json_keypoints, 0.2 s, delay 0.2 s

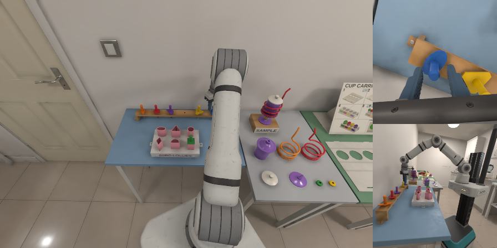R 606 -343 103, 0 0 -100, -8 100 0, 38. Base. Head -25 48. Camera -4 117 768, 61 -28 -74, -42 -91 0
{"arm": {"points": [605.9, -342.3, 223.0, 608.3, -371.6, 103.1, 603.5, -313.6, 102.9]}, "base": [0.0, 0.0, 0.000], "head": [-0.431, 0.829]}

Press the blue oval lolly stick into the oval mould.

{"arm": {"points": [605.9, -341.9, 206.1, 607.2, -356.4, 86.1, 604.9, -328.3, 86.0]}, "base": [-0.2, 0.0, 0.000], "head": [-0.428, 0.829]}
